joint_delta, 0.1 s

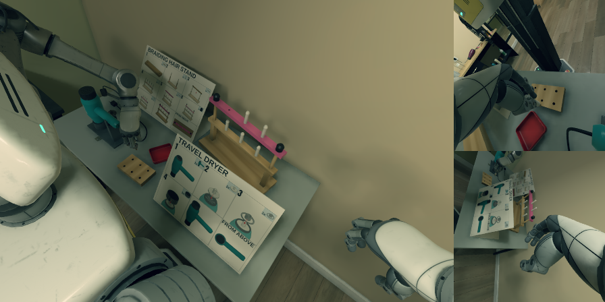R joints 140 132 -113 120 -62 79 135, 363 -417 461, 22 -15 -96, 51 86 -1, 43, tips 14 21 134, 26 80 136, 7 80 135, -11 44 71. L joints 59 91 -92 115 -57 60 65, 354 335 135, 6 1 -100, 64 76 5, 3, tips 17 -41 134, 26 -58 135, 7 -62 135, -11 -45 62. Torso joints 732. Base. Camera 102 -264 861, 52 34 -78, 66 -75 11

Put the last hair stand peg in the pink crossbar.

R501499502499501501501501t500499500i500500500m500499500r500500500 L566519504538497454589498t501490497i499504498m500506497r500499499 T498
